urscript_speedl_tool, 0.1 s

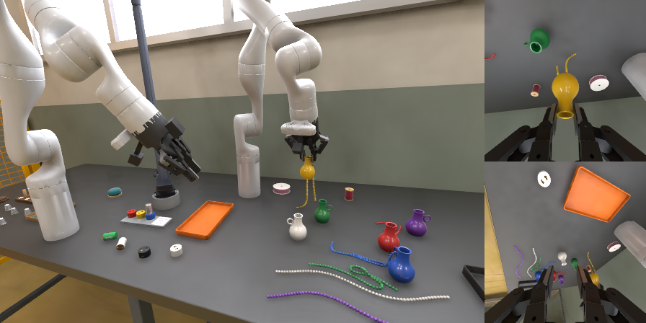R -133 164 526, 53 82 21, -4 -22 97, 35. L 203 192 713, 22 87 43, -87 -2 50, 24. Camera 397, -1 28 96, 100 5 0

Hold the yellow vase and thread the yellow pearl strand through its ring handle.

speedl(in_tool([0.000, 0.000, 0.000, 0.00, 0.00, 0.00]), a=5) # right
rq_move(152) # right
speedl(in_tool([0.041, 0.016, 0.093, 0.04, -0.02, 0.03]), a=5) # left
rq_move(255) # left
